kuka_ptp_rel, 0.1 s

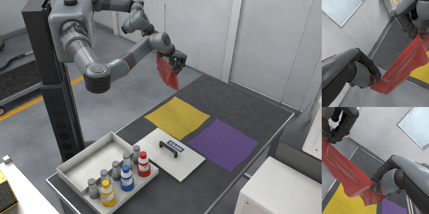R joints 37 78 -41 131 63 -56 30, 533 -172 249, 3 0 -100, 83 55 2, 0, tips 15 40 124, 24 53 125, 6 50 126, -14 43 56. L joints 67 38 -70 128 40 -106 104, 471 -24 256, 0 0 -100, -99 -16 0, 0, tips 15 -44 123, 24 -51 124, 6 -51 126, -14 -43 56. Torso joints 730. Base. Camera 346 -1438 1039, 7 78 -63, 100 -9 0

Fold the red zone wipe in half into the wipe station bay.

SET_base({forward 0.0, left 0.0, turn_left -3.65})
